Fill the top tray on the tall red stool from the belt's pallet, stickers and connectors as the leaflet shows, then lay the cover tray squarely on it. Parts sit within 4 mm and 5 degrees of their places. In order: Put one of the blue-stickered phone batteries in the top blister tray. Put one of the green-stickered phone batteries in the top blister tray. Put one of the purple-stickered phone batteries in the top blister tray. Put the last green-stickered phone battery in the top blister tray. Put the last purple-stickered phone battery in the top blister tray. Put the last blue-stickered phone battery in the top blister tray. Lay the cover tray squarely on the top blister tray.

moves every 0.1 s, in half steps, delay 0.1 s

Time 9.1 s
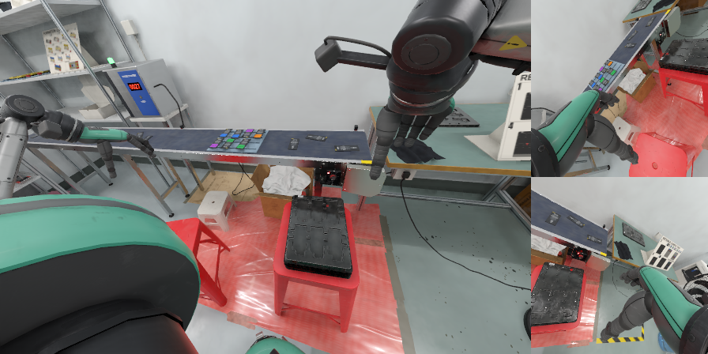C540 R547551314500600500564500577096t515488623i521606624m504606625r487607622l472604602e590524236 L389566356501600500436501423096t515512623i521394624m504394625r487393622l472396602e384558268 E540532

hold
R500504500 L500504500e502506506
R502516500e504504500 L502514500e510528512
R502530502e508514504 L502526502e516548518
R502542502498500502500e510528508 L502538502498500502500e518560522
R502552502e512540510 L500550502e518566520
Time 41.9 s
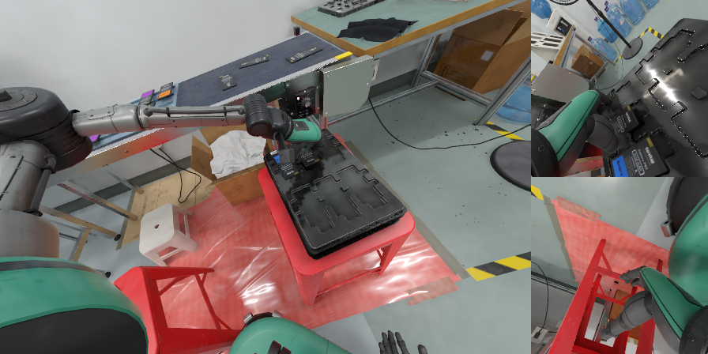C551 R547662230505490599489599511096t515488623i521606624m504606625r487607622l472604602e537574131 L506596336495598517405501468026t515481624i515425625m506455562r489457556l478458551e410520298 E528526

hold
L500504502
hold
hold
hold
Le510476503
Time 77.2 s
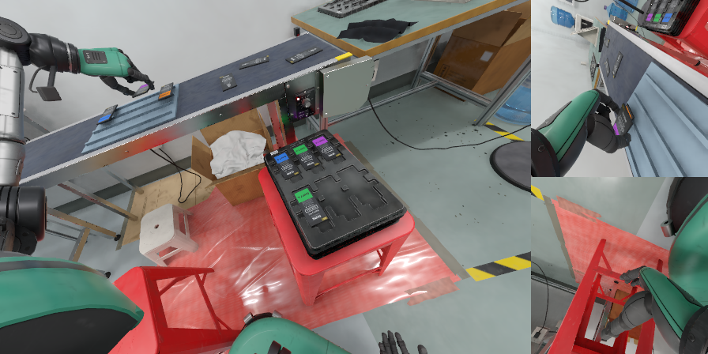C551 R547662230505490599489599511096t515488623i521606624m504606625r487607622l472604602e537574131 L397540376487584553403501475025t515481624i516426625m506456564r491459557l479459552e384537276 E528526

L585498451e507560484
L602500438t502483497r500498499
L608502436
L608502440
L607502444498498498500
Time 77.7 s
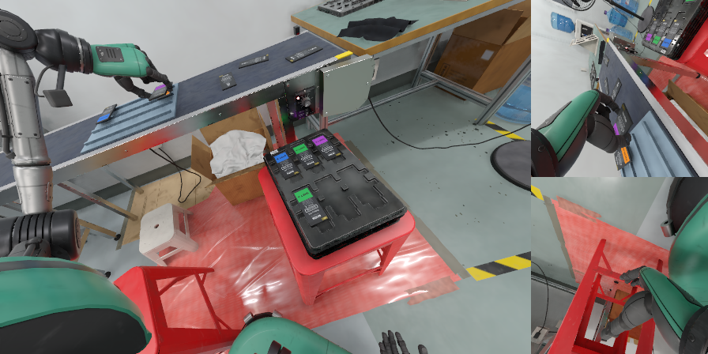C551 R547662230505490599489599511096t515488623i521606624m504606625r487607622l472604602e537574131 L420539360486583553403501475025t516481624i516425625m506455563r490457556l478458551e385552272 E528526

L607502450
L607502458
L606500470498500500500
L609500482
L611502492e494436530
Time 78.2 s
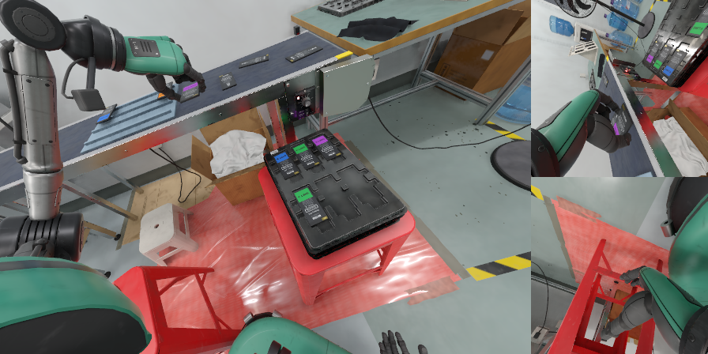C551 R547662230505490599489599511096t515488623i521606624m504606625r487607622l472604602e537574131 L447539346485584553404500473025t516481624i516425625m506455563r490457556l478458551e386553272 E528526

L604504500500498498500e510446541
L598504506e543492561
L612504501498498498500e579528583
L645504488498500498500e611532597
L668504468e625516593
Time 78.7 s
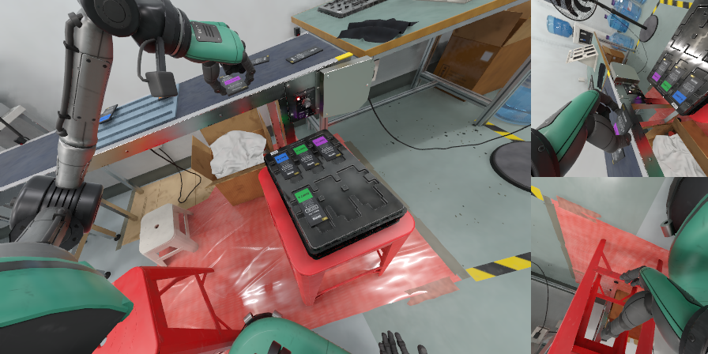C551 R548662230505490599489599511096t515488623i521606624m504606625r487607622l472604602e537574131 L476540343484584551404500471025t516481624i516425625m506455563r490457556l478458551e395547285 E528526

L679510446502500500500e637508582
L672530434502498500500e637512560
L654556429
L620582427
L580602431500500500500
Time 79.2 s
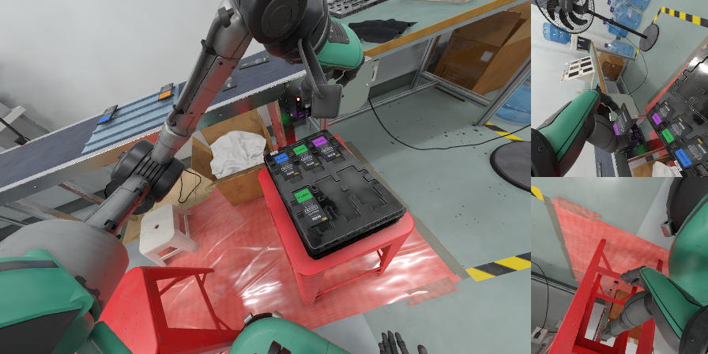C551 R547663230505490599489599511096t515488623i521606624m504606625r487607622l472604602e537574131 L518547325483584552405500469025t516481624i516425625m506455563r490457556l478458551e429551301 E528526

L544612430
L518616429
L502612432498498498500e482548471
L491604443e474544468
L481592455e470544462
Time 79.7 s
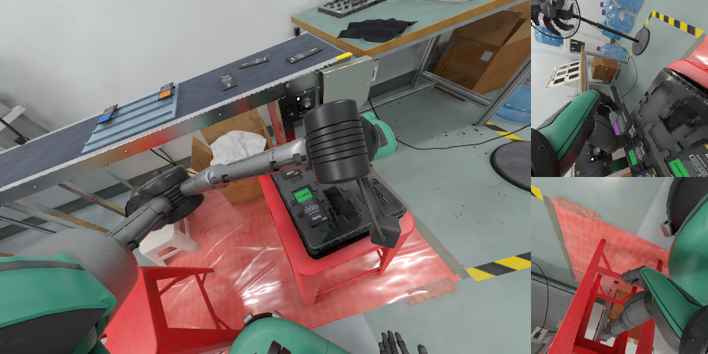C551 R547662230505490599489599511096t515488623i521606624m504606625r487607622l472604602e537574131 L525575307483584552405500468025t516481624i516425625m506455563r490457556l478458551e434564295 E528526

L470576462
L470558472
L481538487
L490522495500500502500
L496512500
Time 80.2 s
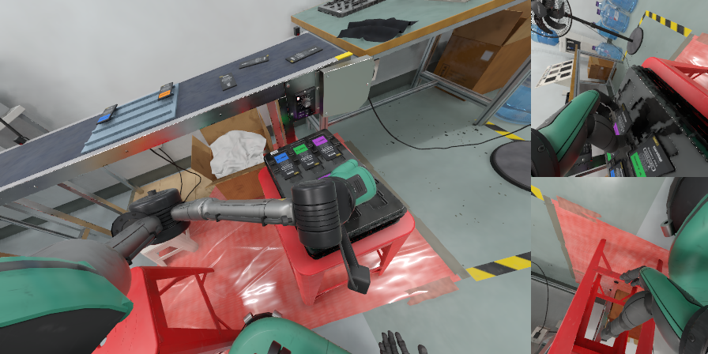C551 R548662230505490599489599511096t515488623i521606624m504606625r487607622l472604602e537574131 L519591300483584551405501468025t516481624i516425625m506455563r490457556l478458551e424571288 E528526

hold
hold
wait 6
L500500500
hold
hold
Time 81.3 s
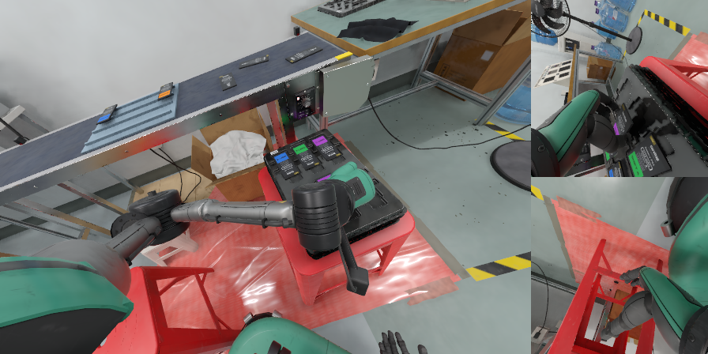C551 R547662230505490599489599511096t515488623i521606624m504606625r487607622l472604602e537574131 L519592300482584551405500468025t516481624i516425625m506455563r490457556l478458551e424572288 E528526

hold
L500508504
L502516506
L500520506498500500500
L500520504
L500516502
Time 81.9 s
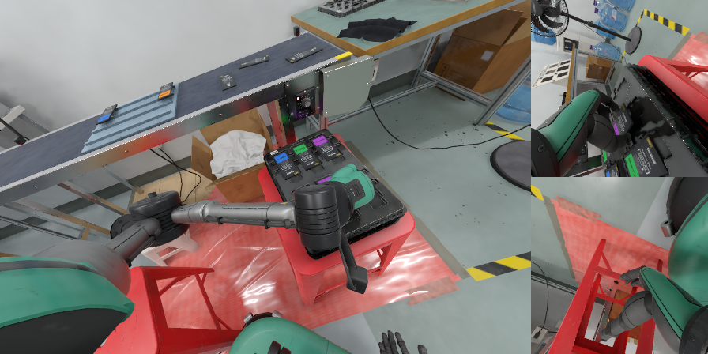C551 R547662230505490599489599511096t515488623i521606624m504606625r487607622l472604602e537574131 L519595300482584551405500468025t516481624i516425625m506455563r490457556l478458551e423572287 E528526

L500514500
hold
L498504502
hold
hold
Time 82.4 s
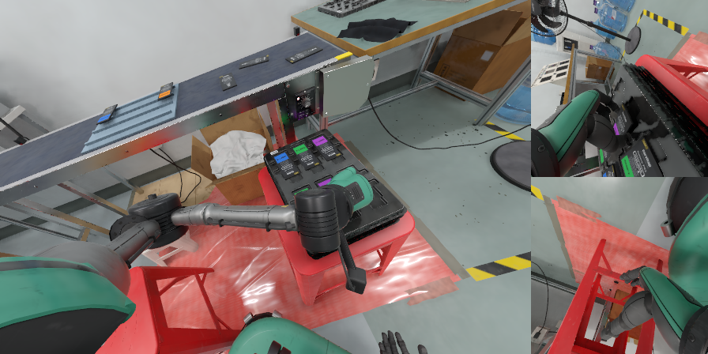C551 R548662230505490599489599511096t515488623i521606624m504606625r487607622l472604602e537574131 L519597300482584551405500468025t516481624i515425625m506455563r490457556l478458551e423573286 E528526

hold
Lt500492499i500509499
Lt500501500i500501500
L500502502i500499500
L500500502t500501500i500498500
L500496502t500501500i500497500
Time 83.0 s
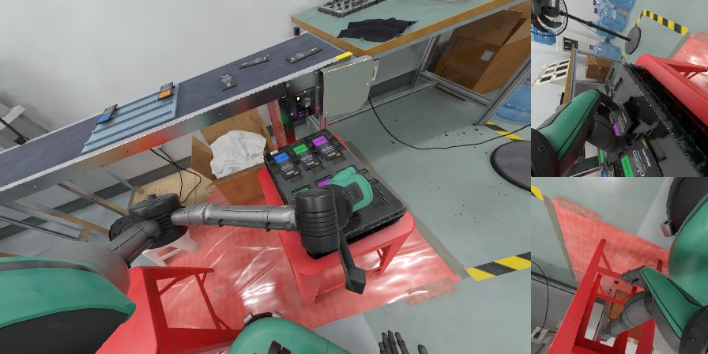C551 R548662230505490599489599511096t515488623i521606624m504606625r487607622l472604602e537574131 L519597300482584551405500468028t515483624i515425625m506455563r490457556l478458551e423573286 E528526

L500492502t500502500i501497500
L500484502t500504500i501497500m500501504r500502504l500501502
L500474502i500498500m500501506r500501503l501503503
L500454502500498500500m500500506r500502507l500502505
L498436504498496500500m500500506r500501504e525484523
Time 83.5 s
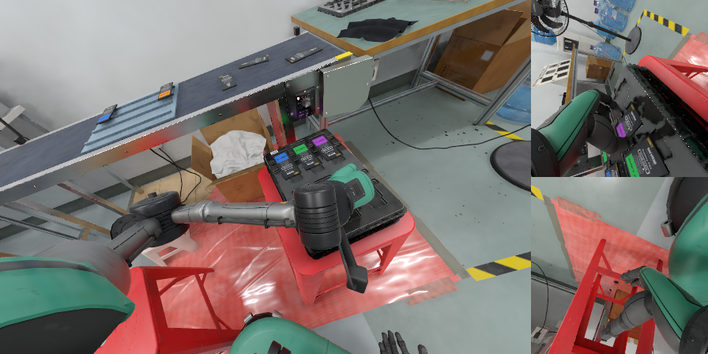C551 R547662230505490599489599511096t515488623i521606624m504606625r487607622l472604602e537574131 L519593300482584551405500468033t515486624i515420625m506456566r490458559l478460553e424572287 E528526

L489412511496486498500m500500505r500500504l501501503e534476530
L477394519492474496500m500500504r500500502l501500502
L459382524488462495500r500500502
L442380527486454493500r500500502l500500501e521430549
L430392524488452491500l500500501e474368561
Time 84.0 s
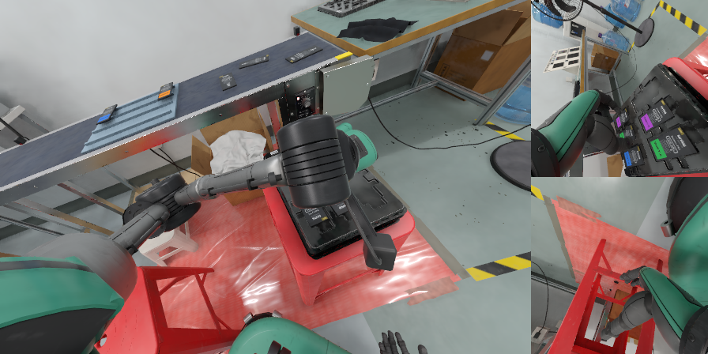C551 R547662230505490599489599511096t515488623i521606624m504606625r487607622l472604602e537574131 L514569303477587543412500452034t515487624i515420625m506456574r490459564l479461558e432567293 E528526

L425404520488452491500r500501501l500500501e441336549
L411414519489450489500e423348516
L386420525487442485500e401380482
L364436536487436483500e385416451
L353460544489432481500e382456431
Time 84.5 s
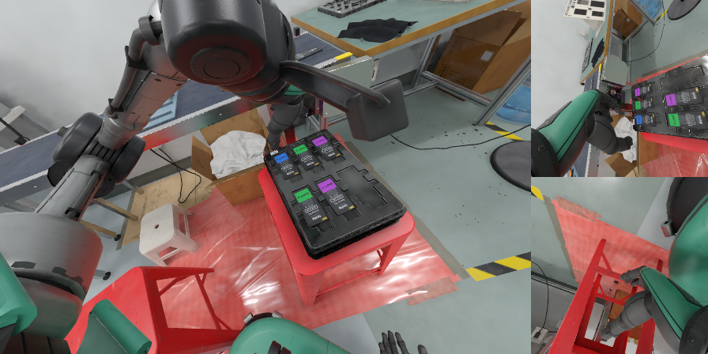C551 R547662230505490599489599511096t515488623i521606624m504606625r487607622l472604602e537574131 L492545308471593522441501419034t515487624i515420625m506456574r490460566l479461559e416533301 E528526

L353480546493432480500
L357496548495432480500
L361500550499432480500
L367500550501432480500
L369500548503432480500
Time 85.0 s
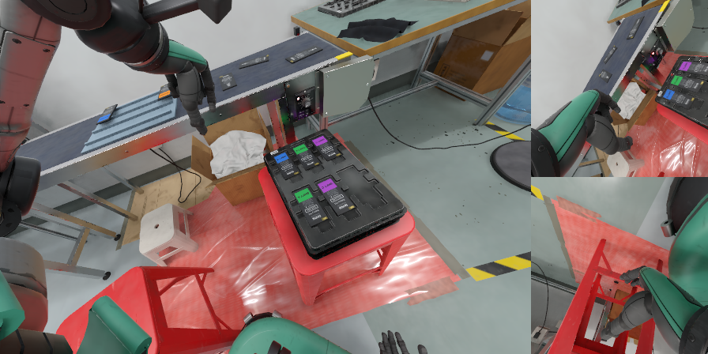C551 R548662230505490599489599511096t515488623i521606624m504606625r487607622l472604602e537574131 L457539321483599500498500400034t515487624i515420625m506456574r490460566l479461559e387526281 E528526

L373502549507432482500
L373502551509432482500
L373502551513432485500
L373502551515434487500e486494465
L373504553517434487500
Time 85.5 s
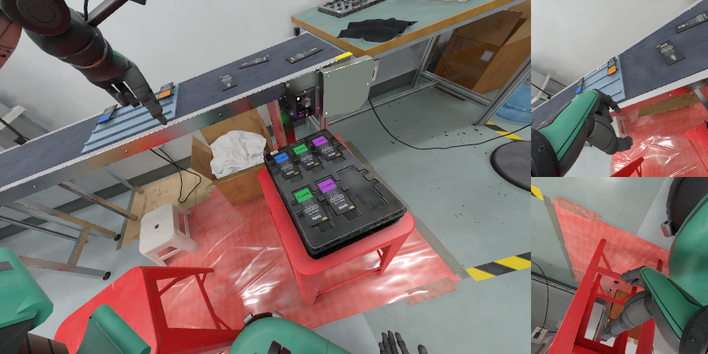C551 R548662230505490599489599511096t515488623i521606624m504606625r487607622l472604602e537574131 L426539335503600501556499417034t515487624i515420625m506456574r490460566l479461559e376521263 E528526

L371504555519432489500
L367504554519432491500
L365502556520434493500
L362504558520436497500
L360504560520438501500
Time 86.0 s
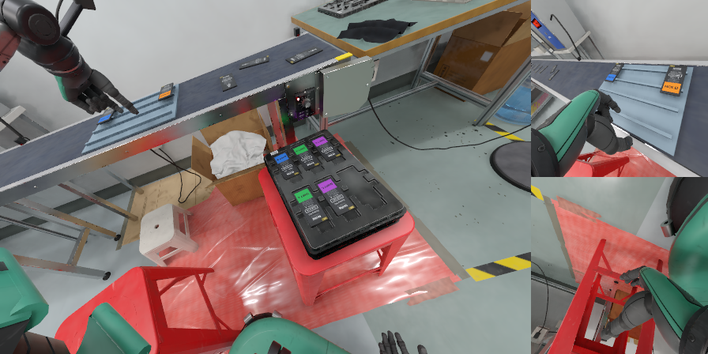C551 R548663230505490599489599511096t515488623i521606624m504606625r487607622l472604602e537574131 L393539352509598520593499463034t515487624i515420625m506456574r490460566l479461559e375521261 E528526

L360504562520442503500
L364506564518448503500
L374510567516454505500
L394516568512462507500
L428522568510474507500
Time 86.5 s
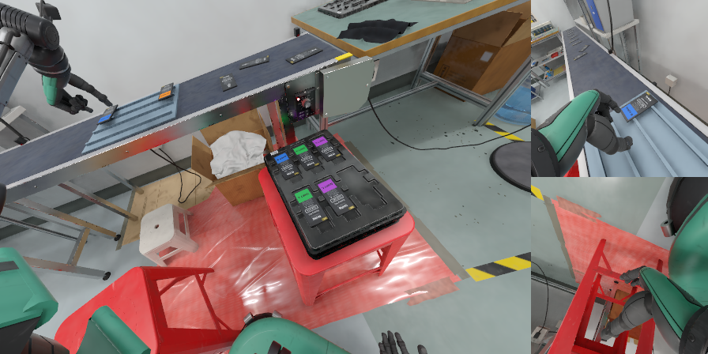C551 R548663230505490599489599511096t515488623i521606624m504606625r487607622l472604602e537574131 L359539370497593536599498512034t515487624i515420625m506456574r490460566l479461559e383526276 E528526

L458524562506484504500
L479520547
L492512532
L497506518
L499504512
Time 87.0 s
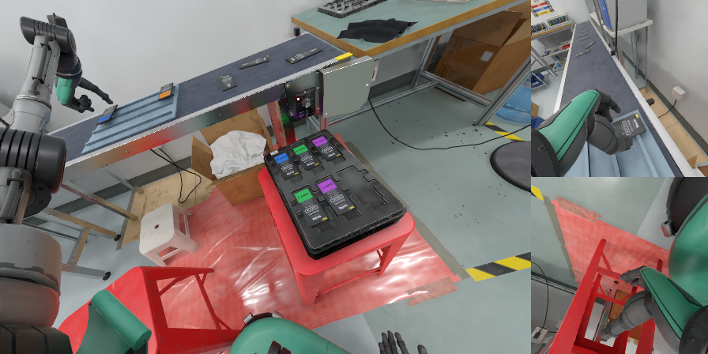C551 R548663230505490599489599511096t515488623i521606624m504606625r487607622l472604602e537574131 L348544383491592539597498525034t515487624i515420625m506456574r490460566l479461559e399525292 E528526

hold
L500502506500500502500
L500502504
hold
hold
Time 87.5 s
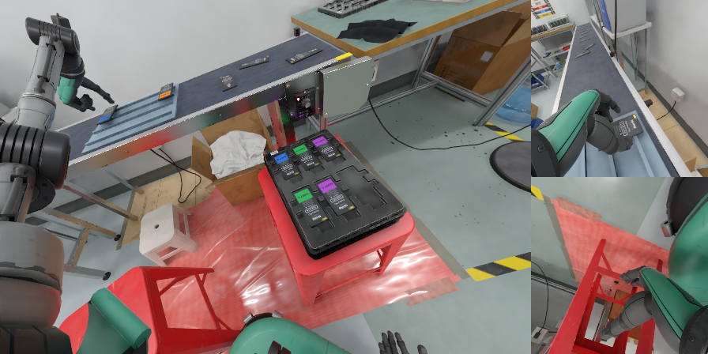C551 R548663230505490599489599511096t515488623i521606624m504606625r487607622l472604602e537574131 L348544385490591539597500525034t515487624i515420625m506456574r490460566l479461559e400525293 E528526

hold
hold
L498504504
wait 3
L500520502500498502500
L500536502500496502500
L498540502
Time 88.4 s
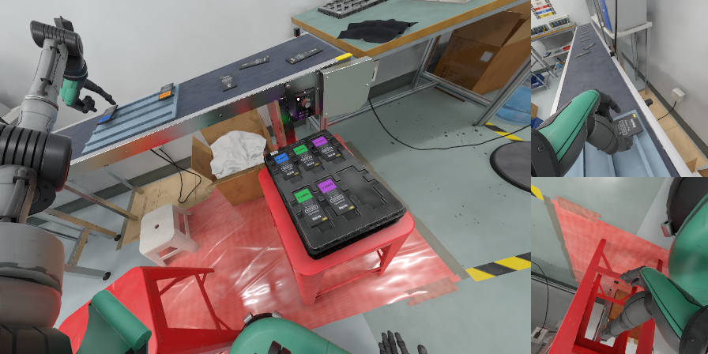C551 R548663230505490599489599511096t515488623i521606624m504606625r487607622l472604602e537574131 L348546385489591540597501526034t515487624i515420625m506456574r490460566l479461559e399526293 E528526

L498530502
L498518502
L498508502e492494496
Lt499500500
hold
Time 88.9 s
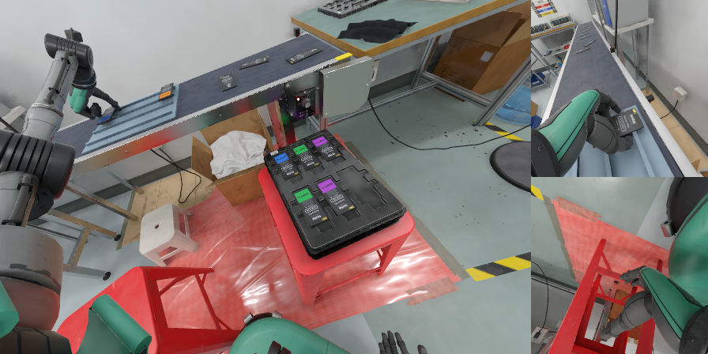C551 R547662230505490599489599511096t515488623i521606624m504606625r487607622l472604602e537574131 L348551385488591540596501527034t516487624i515420625m506456574r490460566l479461559e398528292 E528526

hold
Lt498497500i500503500
Lt499492500i500508500
Lt499498500i500502500
Lt499491499i500506499m500500499r500500499l500500499
Lt500484498i501512498m500500497r500500497l501499498
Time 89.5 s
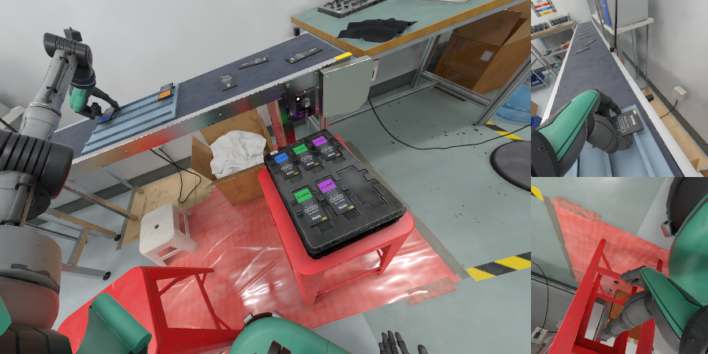C551 R547662230505490599489599511096t515488623i521606624m504606625r487607622l472604602e537574131 L348550385489591540596500526030t516486625i515424625m506456574r490460566l479461559e397527291 E528526

Lt500480497i502516497l501499497
Lm500500497r500500497
Lt500480496i502515497m500500497r500500497l500500498
Lm500500497r500500497l500500498
Lm500500497r500500497l500500498
Li502516496m500500497r500500497l500499498
L496504502
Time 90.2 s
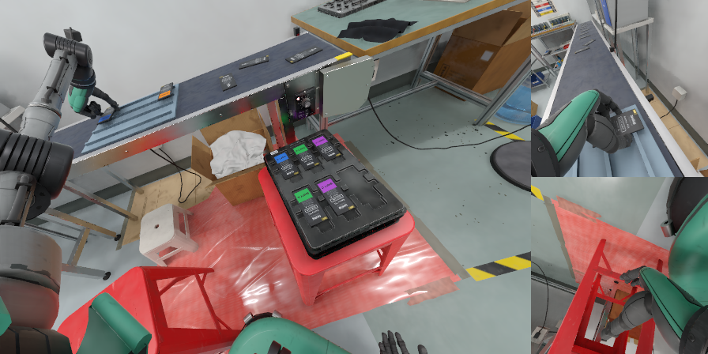C551 R547662230505490599489599511096t515488623i521606624m504606625r487607622l472604602e537574131 L348550385489591540596500526026t516483624i516427625m506456568r490460560l479460554e397527291 E528526

L496498500m500500497r500499498l500499498
L498476496
L506456492
L535452480500508500500m500499499r499499499l500499499
L566462472500518500500
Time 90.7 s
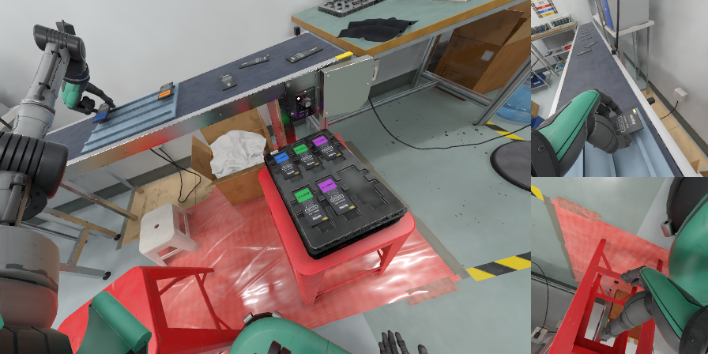C551 R548662230505490599489599511096t515488623i521606624m504606625r487607622l472604602e537574131 L349545383488591539596501527026t515482624i516427625m506456564r490459557l478459552e396526290 E528526

L590476461498528500500
L613490454498536498500t502482497r500498499
L629498449498544498500
L639502446498552496500
L643502444496558496500
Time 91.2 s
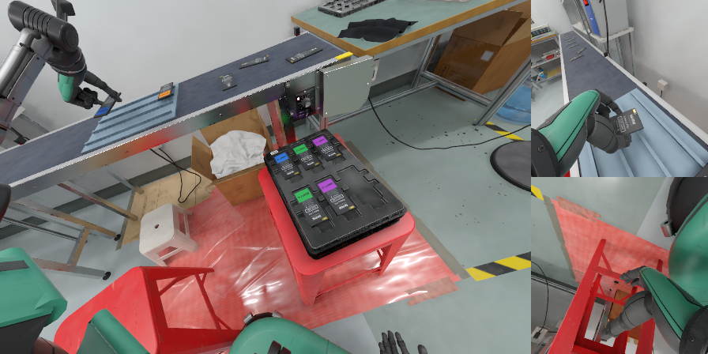C551 R548662230505490599489599511096t515488623i521606624m504606625r487607622l472604602e537574131 L373539370498591542600502501026t516482624i516427625m506455563r490457556l478458551e380525272 E528526

L644502442496562496500e476478432
L641502444496566496500e483486443
L641502446498568496500
L641502446498570496500
L641500448498572496500t503481496i501517496
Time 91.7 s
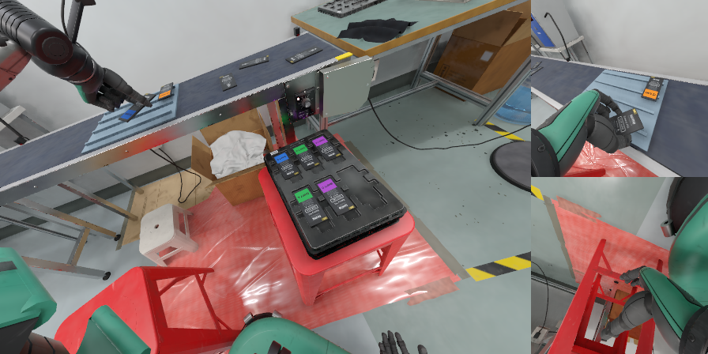C551 R548662230505490599489599511096t515488623i521606624m504606625r487607622l472604602e537574131 L409539353519591536586502448026t516482624i516427625m506455563r490457556l478458551e373519255 E528526

L639500450498574498500
L637500450498574498500
L637500450498574496500
L637498452498574496500e504516530
L637498454498574496500t500482497
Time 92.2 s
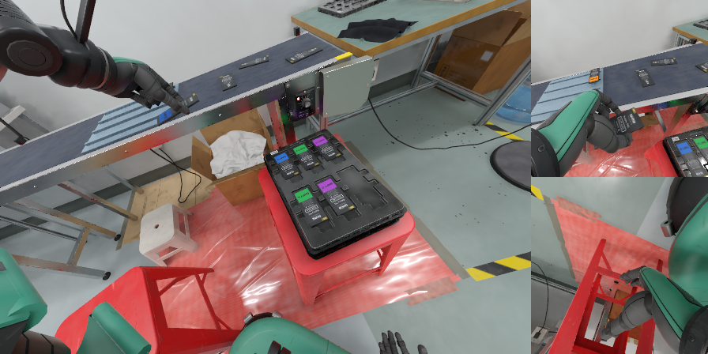C551 R548662230505490599489599511096t515488623i521606624m504606625r487607622l472604602e537574131 L445539335537592516537501407026t518482624i515427625m506455563r490457556l478458551e372518252 E528526

L639498454498574498500
L643500452498572498500
L645500450500572496500
L645512454500572496500
L645530460498570498500
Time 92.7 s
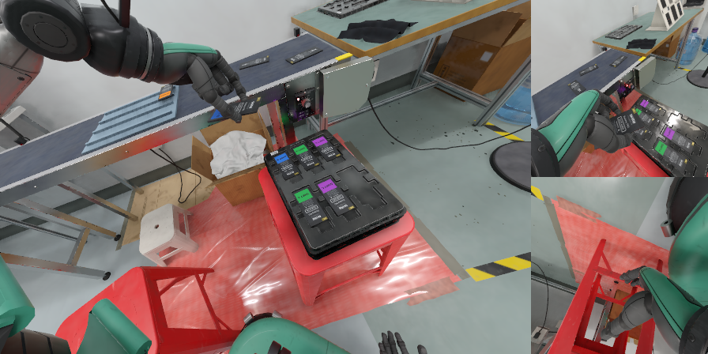C551 R548663230505490599489599511096t515488623i521606624m504606625r487607622l472604602e537574131 L480539319538592490473500404026t517482625i515427625m506455563r490457556l478458551e379523270 E528526

L640558470498566498500e582542605
L627588483498564498500
L615608495500560496500
L606622502500554496500t499481496
L598626506500548498500
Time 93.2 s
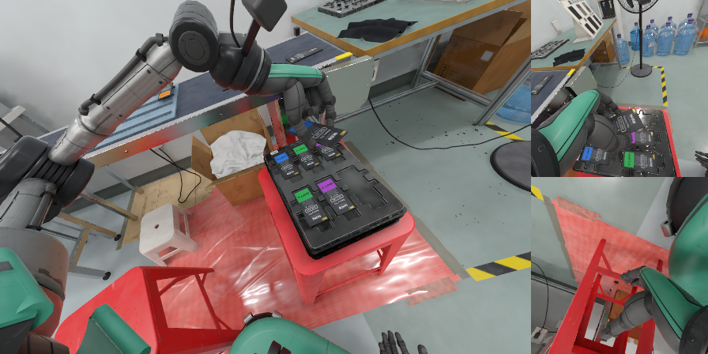C551 R547662230505490599489599511096t515488623i521606624m504606625r487607622l472604602e537574131 L513555309525591469424499435026t517482625i515427625m506455563r490457556l478458551e401535293 E528526

L588624505502542498500e586556535
L568614502502532498500
L542598502502520498500
L520576501500512498500
L506552502
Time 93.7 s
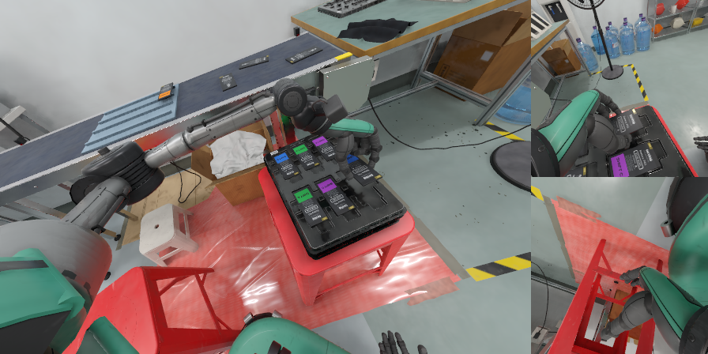C551 R547662230505490599489599511096t515488623i521606624m504606625r487607622l472604602e537574131 L533584308514591462406499465026t516482624i515427625m506455563r490457556l478458551e420549299 E528526

L500530502
hold
L500506502
hold
hold
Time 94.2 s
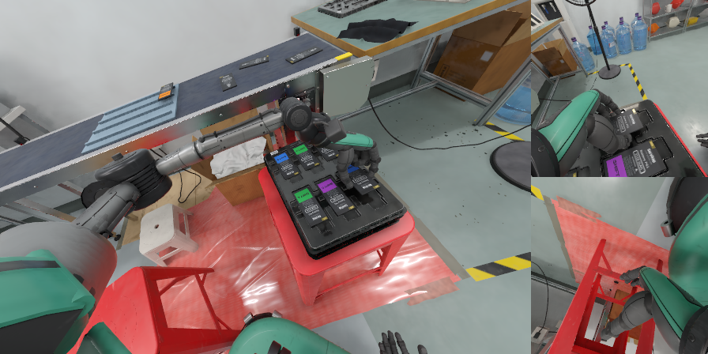C551 R548662230505490599489599511096t515488623i521606624m504606625r487607622l472604602e537574131 L534592308513591461406500467026t516482624i515427625m506455563r490457556l478458551e421552299 E528526

hold
hold
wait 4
L498500500
hold
L500500502
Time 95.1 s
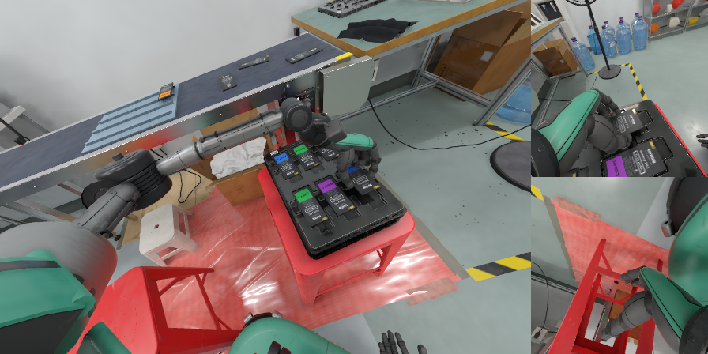C551 R548662230505490599489599511096t515488623i521606624m504606625r487607622l472604602e537574131 L534592308513591461406500467026t516482624i515427625m506455563r490457556l478458551e421552298 E528526

hold
L500502502
L500508498500500498500
L502516496500502496500
L502520496500502494500
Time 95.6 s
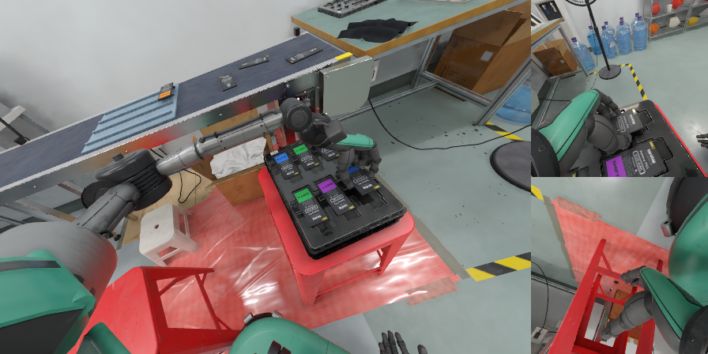C551 R548662230505490599489599511096t515488623i521606624m504606625r487607622l472604602e537574131 L534592307514591461406500467026t516482624i515427625m506455563r490457556l478458551e421553298 E528526

L502520498
L500518500500500498500
L500516502
L498510502
hold
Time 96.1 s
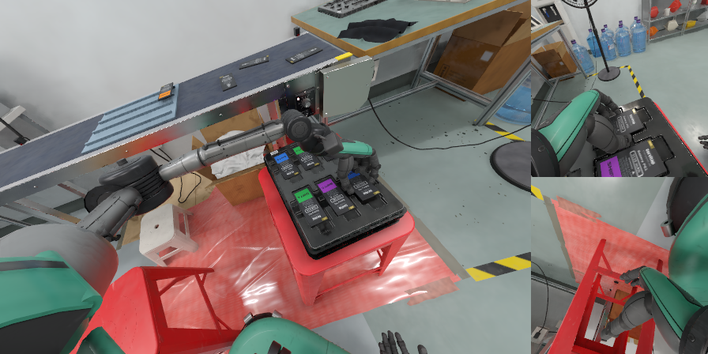C551 R548662230505490599489599511096t515488623i521606624m504606625r487607622l472604602e537574131 L534596307516591461405503468026t516482624i515427625m506455563r490457556l478458551e421555297 E528526

hold
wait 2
L500504500t500491499i501508499
Lt500501500i500501500
L498502500i500499500
Lt500502500i500499500
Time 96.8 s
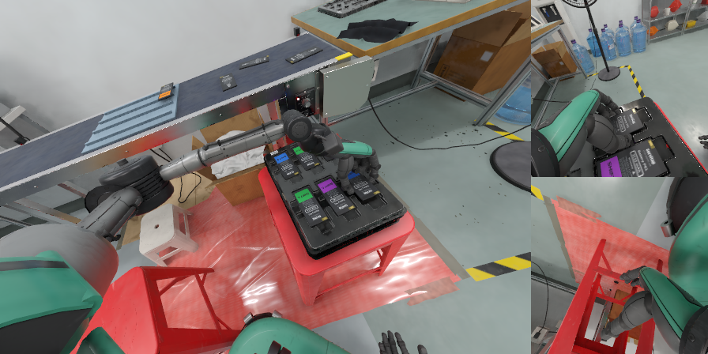C551 R548663230505490599489599511096t515488623i521606624m504606625r487607622l472604602e537574131 L534596307516591461405503468027t516482624i515426625m506455563r490457556l478458551e421555297 E528526

L498498502t500502500i500499500
L500494502t500503500i500498500
L500484502t500503500i500497500
L500472502t499502500m500501504r500501502l500500502e500484508
L502450508502500498500m500502507r500502506l501502505e501476510
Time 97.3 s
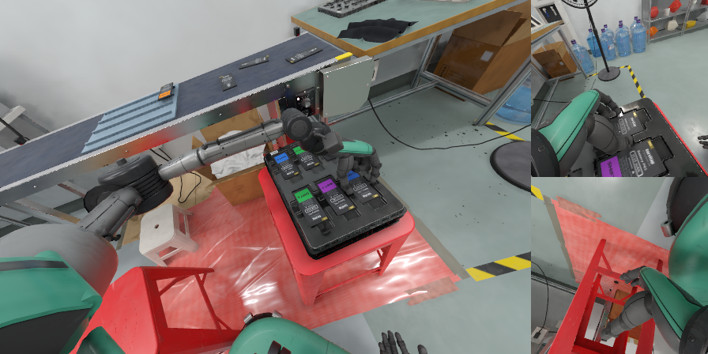C551 R548662230505490599489599511096t515488623i521606624m504606625r487607622l472604602e537574131 L534595307516591461405503468032t516486624i514422625m506455563r490457556l478458551e421555297 E528526

L503432512504502498500t499500500i500499500m500502508r500501504l501503504e503472512
L503414510504504498500m500500506r500503504l501502504e507468514
L504406504504506502500m500499504r500502504l500500503e513464517
L502394502508510504500t500499500l500500503e519458519
L502384502510512505500e525452521
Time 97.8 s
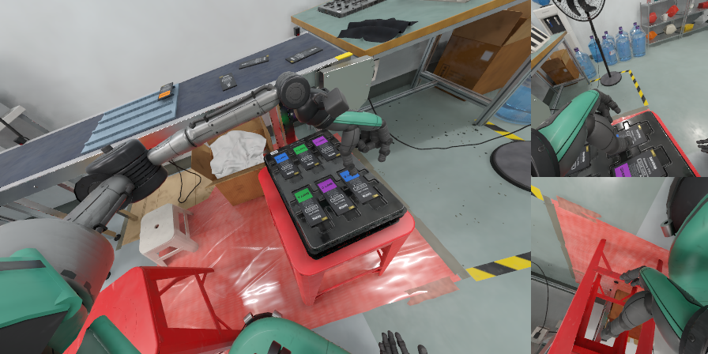C551 R548662230505490599489599511096t515488623i521606624m504606625r487607622l472604602e537574131 L535576308516592464405504470033t515487624i514421625m506457573r490460563l479461557e422547301 E528526

L502384502510514505500r500500502e529450522
L498384506510516505500r500499501l500500501e533448520
L483390517512518505500r500499501e525448513
L464400530514518505500
L441426547514518505500
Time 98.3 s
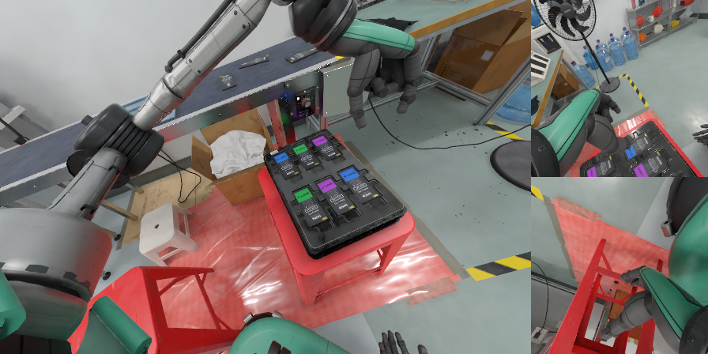C551 R547662230505490599489599511096t515488623i521606624m504606625r487607622l472604602e537574131 L533546309508596472401503483033t515486624i514421625m506456574r490460565l478461559e428534305 E528526

L422454562514518505500
L410476569516518505500
L406488571516518503500
L406494571514516503500e467490490
L406496571514516503500e473486490
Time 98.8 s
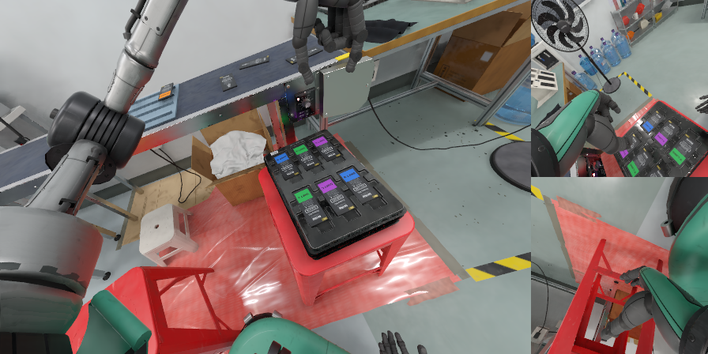C551 R548663230505490599489599511096t515488623i521606624m504606625r487607622l472604602e537574131 L514534326502599486400502500033t515486624i514421625m506456574r490460566l478461560e423529304 E528526

L406494571514516503500e480488493
L406492569512514503500e484488493
L414496565510512503500
L424496560510510501500
L439498547
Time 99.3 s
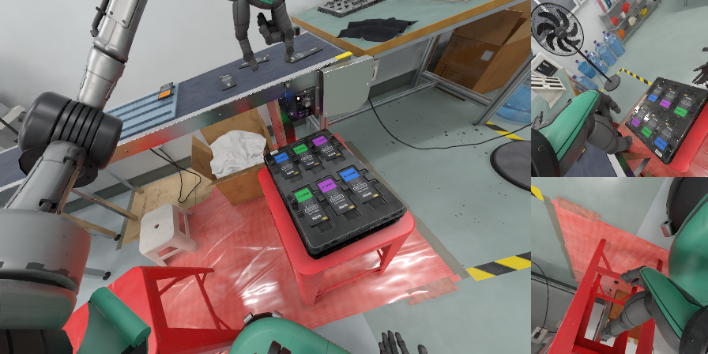C551 R547662230505490599489599511096t515488623i521606624m504606625r487607622l472604602e537574131 L492531345500600496401501514033t515486624i514421625m506456574r490460566l478461560e417526302 E528526

L454498533504504502500
L475500521
hold
hold
hold
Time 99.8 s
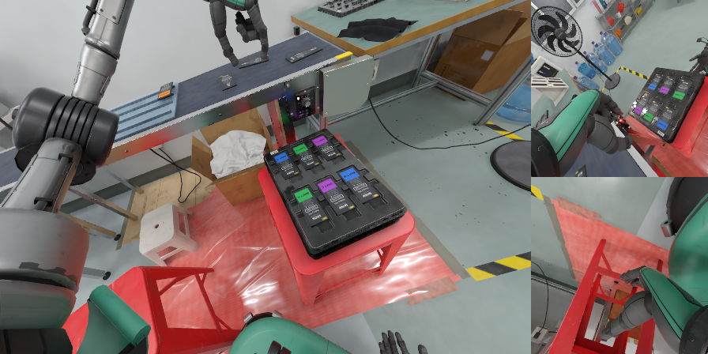C551 R547662230505490599489599511096t515488623i521606624m504606625r487607622l472604602e537574131 L482531353500600500402500517033t515486624i514421625m506456574r490460566l478461560e418525302 E528526

B501499500
B502496502
B503491505
B505485507
B507479509
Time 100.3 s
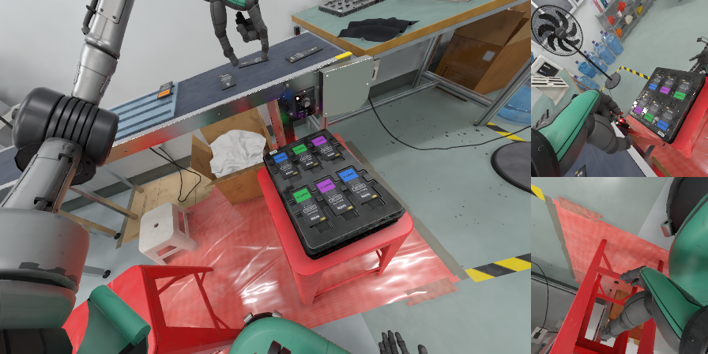C551 R548662230505490599489599511096t515488623i521606624m504606625r487607622l472604602e536574131 L482531353500600500401500517033t515486624i514421625m506456574r490460566l478461560e418524302 E528526

B509475512
B510470514
B511464517
B513459519
B514455521
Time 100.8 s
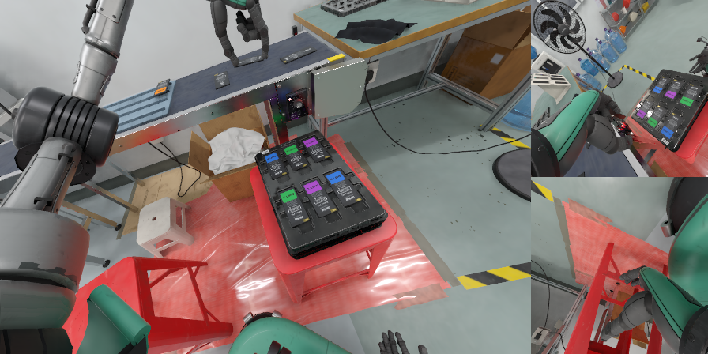C551 R548662229505490599489599511096t515488623i521606624m504606625r487607622l472604602e535574130 L483531353500600500401500517033t515486624i514421625m506456574r490460566l478461560e417524302 E528526

B516451523
B517447525
B519443527
B520440528
B522438529
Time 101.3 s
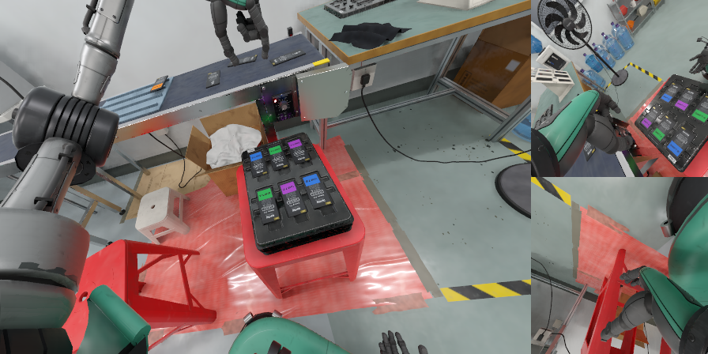C551 R548662229505490599489599511096t515488623i521606624m504606625r487607622l472604602e534574130 L483531353500600500401500517033t515486624i514421625m506456574r490460566l478461560e416524303 E528526

B523435530
B523433532
B524431533
B525430533
B525428534
